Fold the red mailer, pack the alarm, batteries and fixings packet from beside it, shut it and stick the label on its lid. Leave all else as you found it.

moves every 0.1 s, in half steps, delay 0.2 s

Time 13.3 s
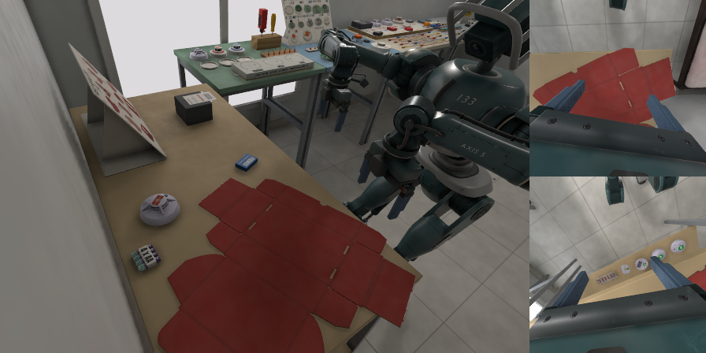C541 R562625470500600501533501406110e567582544 L574618369500600499533499406110e639574334

hold
R500496500 L500496500
R500484500e500484500 L500484500e500484500
R500466500e500466500 L500466500e500466500
R500452500e500454500 L500452500e500454500
R500444500e500452498 L500444500e498452502
R500452500e500456500 L500452500e500456500
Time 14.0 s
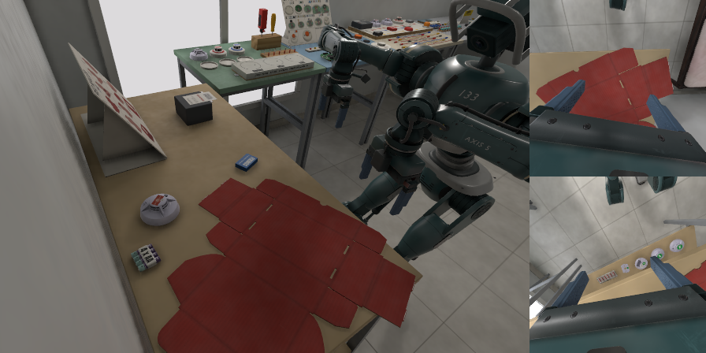C541 R562620470500600501533501406110e567579544 L574613369500600499533499406110e639571335

R500456500e500456500 L500454500e500456500
R500458500e500456500 L500458500e500456500
R500458500e500456500 L500458500e500456500
R500456500e500456500 L500458500e500456500
R500462500e500458500 L500462500e500458500
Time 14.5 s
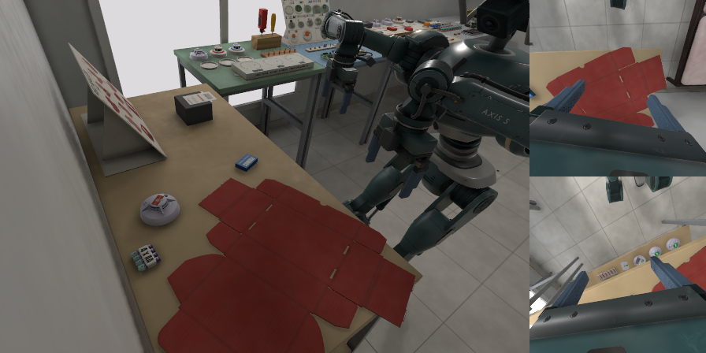C541 R562607470500600501533501406110e567567544 L574601369500600499533499406110e639559335

R500474500e500466502 L500474500e500464498
R500490500 L500490500
hold
hold
hold
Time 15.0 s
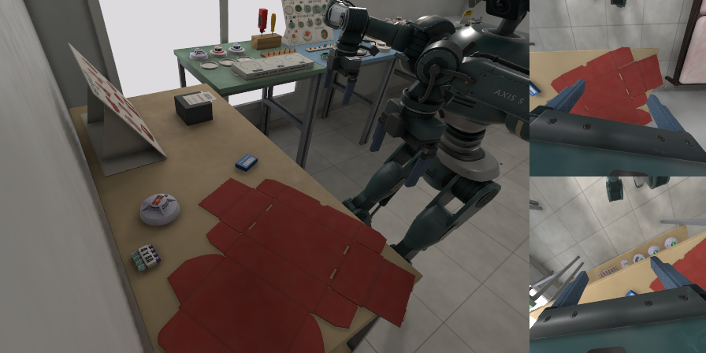C541 R562601470500600501533501406110e567558544 L574594369500600499533499406110e639549334

hold
B501499501
B503496507
B508491517
B514486528
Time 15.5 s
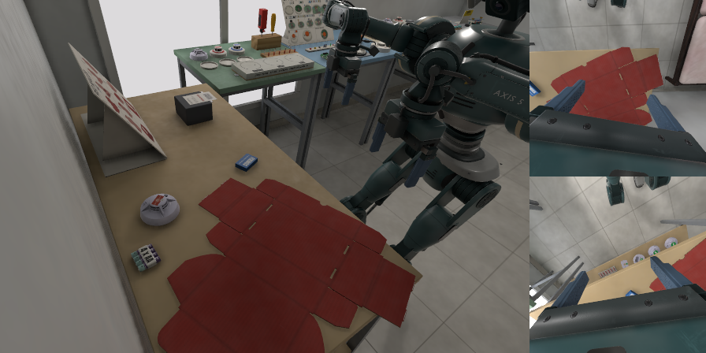C541 R562601469500600501533501406110e567558544 L574594369500600499533499406110e639549334

B520480538
B524475548
B528472556
B532469562
B535467566
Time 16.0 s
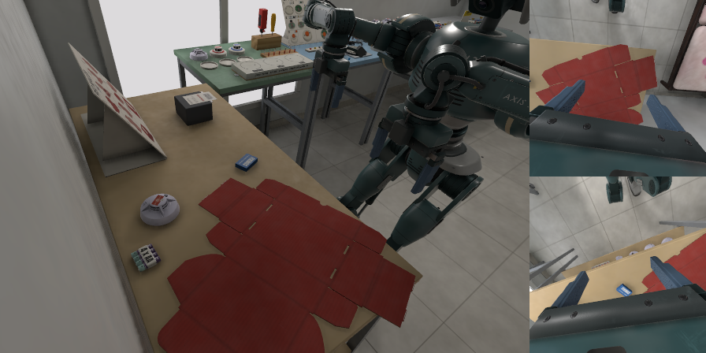C541 R548601460500600501547501412110e541558534 L574594363500600499547499412110e644549338

B536465570
B536464571
B536465571
B535466568
B533468564
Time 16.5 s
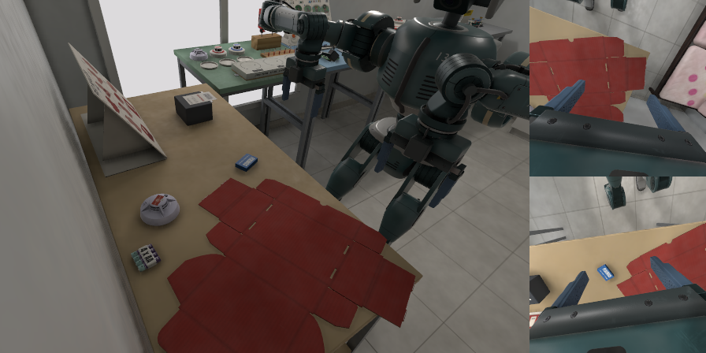C541 R527601440500600500568501426110e502558510 L577594352500600499567499426110e651549346

B530471558
B526475551
B521479542
B516483532
B510488522
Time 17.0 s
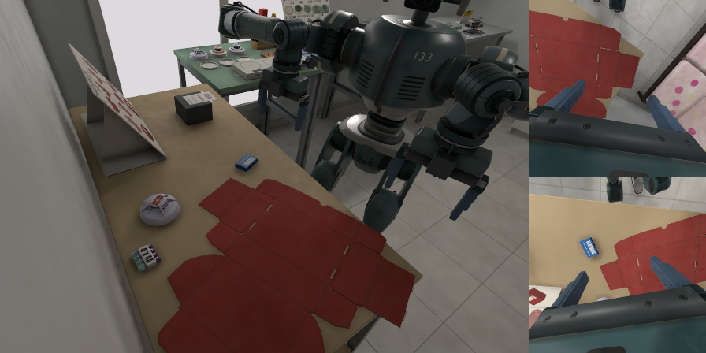C541 R515601420500600501581501441110e476558483 L581594344500600499581499441110e655549352

B505494511
hold
hold
hold
hold
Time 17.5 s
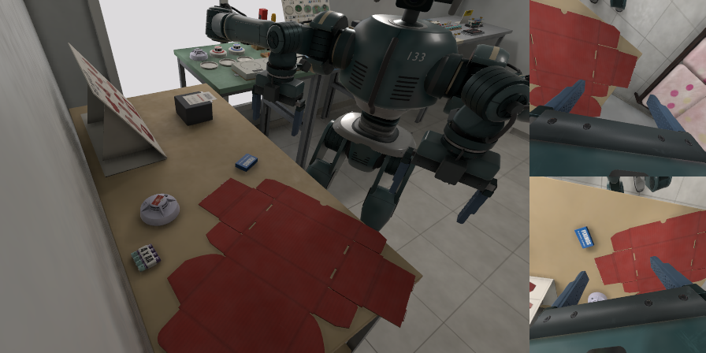C541 R513601416499600500583501445110e472558478 L582594343500600499583499445110e655549354

hold
R502500500
R508502499499504496500
R518502499498508490500
R528502497499512482500
R540502497500516476500e500500502
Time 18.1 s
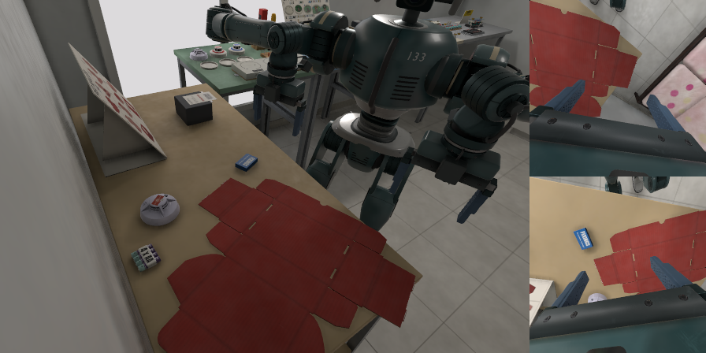C541 R514601416501600500582499443110e472558478 L582594343500600499583499445110e655549354

R552500495501522469500e499496506
R562496494502530463500e499500506
R570490492503536457500e498504511
R577480489506542450500e498508511
R581470486513548443500e498510511
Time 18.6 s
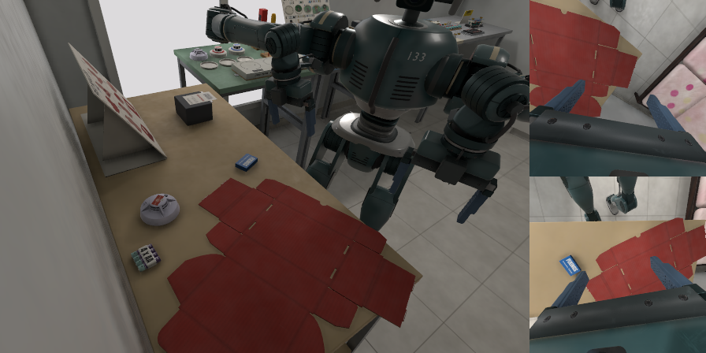C541 R528600414531595497563477426110e471559479 L582594343500600499583499445110e655549354

R582458480518554436500e498512511
R579444473525558431500e498508511
R571432466533562428500e498506511
R560420458540568422500e498512512
R542412446549570417500e495512519
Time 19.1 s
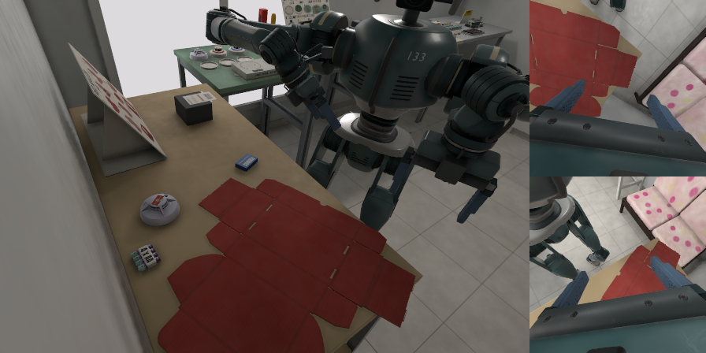C541 R549588408574566485503474403110e471561482 L582594343500600499583499445110e655549354

R518410436556572412500e498512514
R494412426563572406500e497510519
R468420418569572403500e497510519
R439436413574572398500e499514516
R414458413576570396500e499516516
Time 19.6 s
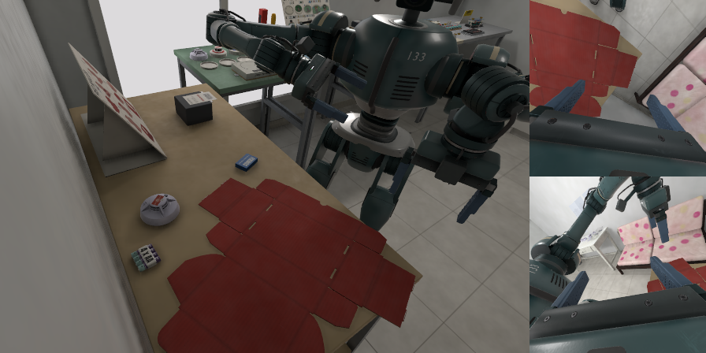C541 R552566391586515450450546427110e470563485 L582594343500600499583499445110e655549354

R399486416578568394500e498512514
R393518420579566391500
R395550430580566393500
R400582446580564395500
R405606467579566400500
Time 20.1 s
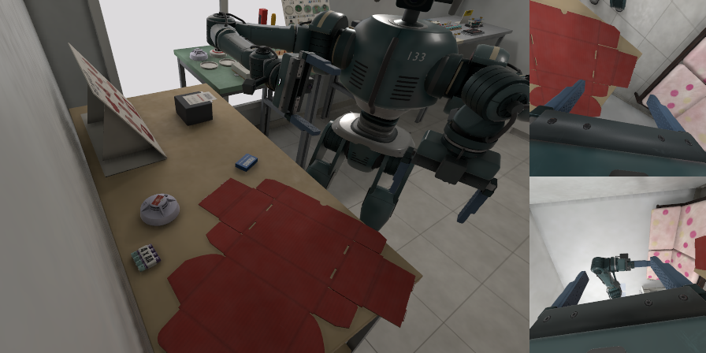C541 R527565370545501411507600504110e470565487 L582594343500600499583499445110e655549354

R413626490578568406500
R427634514577568412500
R443638536576568420500e501502492 Le500500500
R459636556573568429500e500498490 Le500500500
R474626573569566440500e500500490
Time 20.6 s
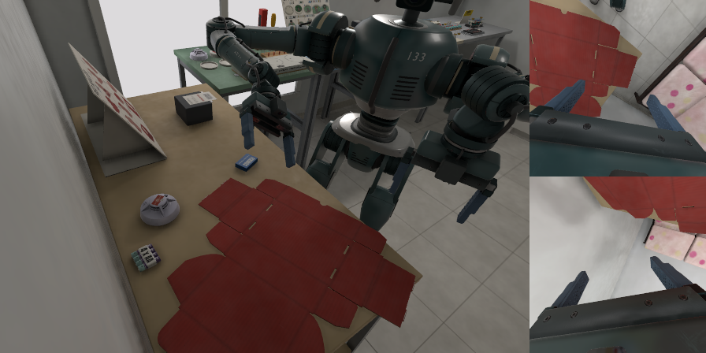C541 R506597369505546412586542527110e470568486 L582594343500600499583499445110e655549354

R486614585566562448500e499504492
R497598594563558455500e499502492
R504584597561554463500
R510564594556548472500
R513550587551542477500
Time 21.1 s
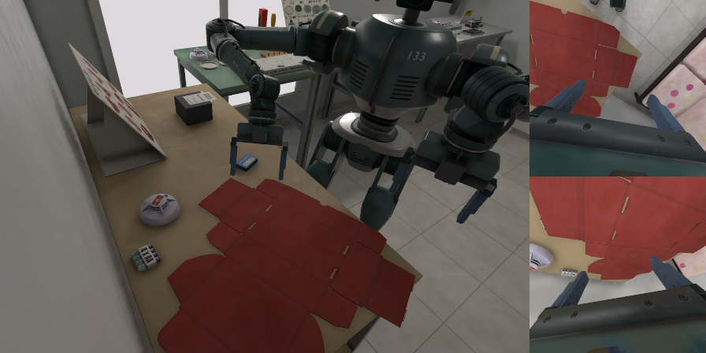C541 R503625391498588452598493483110e470568484 L582594343500600499583499445110e655549354

R513536579546536482500
R514526569540530487500
R512516557533522490500
R509510543525516494500
R507506529516512497500
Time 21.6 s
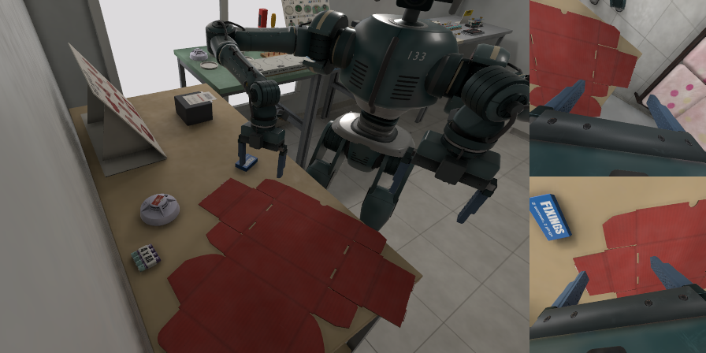C541 R506634411503599489586492450110e470569483 L582594343500600499583499445110e655549354

R505504517510506498500
hold
hold
R500502498500500500460 L498504500
R502514498500500500460 L487520506
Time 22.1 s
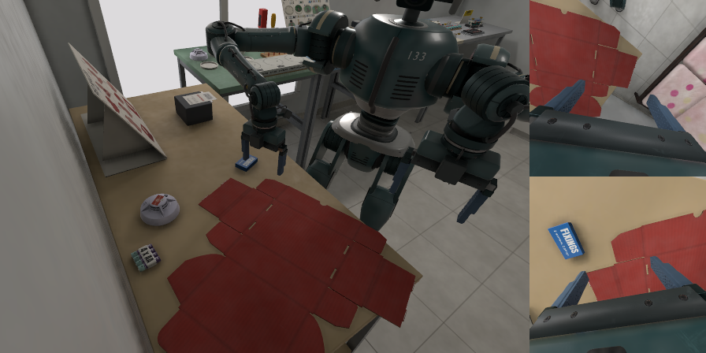C541 R507635415504600498583495445110e470570483 L582594343500600499583499445110e655549354

R506528497498500500460 L469542511
R507546495 L452566518
R509554494e503518483 L441580522
R507550495e503514483 L435588525
R507538495500500498460 L435588523
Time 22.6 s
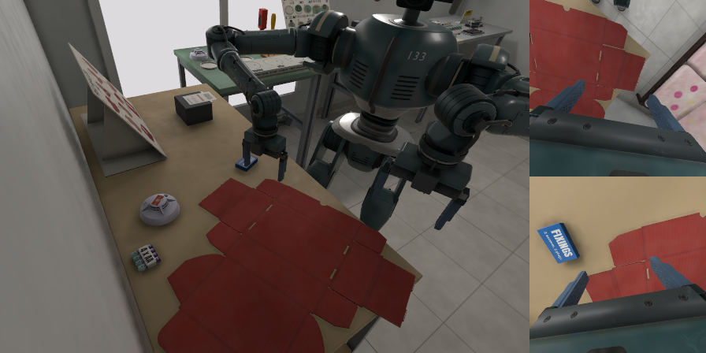C541 R508644414504600497583495445101e471573480 L573606346501600499583499444110e647554352

R504522497 L435588525
L435590525e431538501
L433590525500500502500e430534508
L433588523e431538512
L435588523
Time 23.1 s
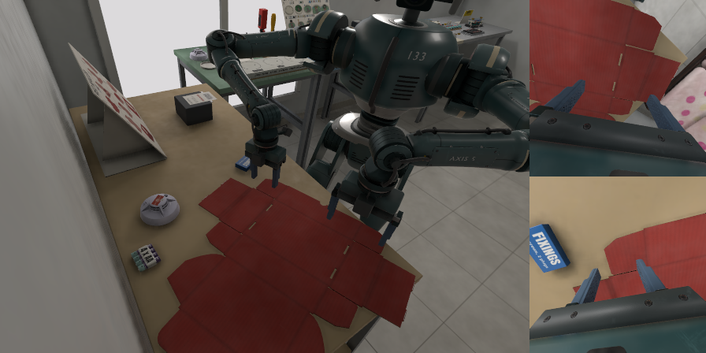C541 R509649413505600497583494445061e471575479 L556630352501600500583499444110e629563352

L437582523
L449574521
L460554515
L477528508500498502500
L492510503
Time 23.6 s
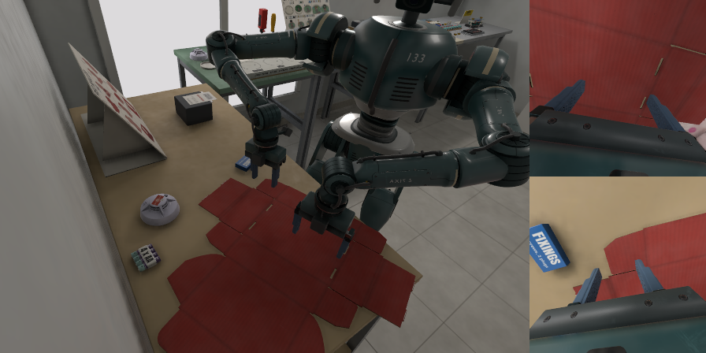C541 R509649413505600497583494445061e471575479 L542649357501600500583499444110e613575357

hold
hold
hold
R499512496 L500510502
R499524494 L501520504
R501532494 L500528502
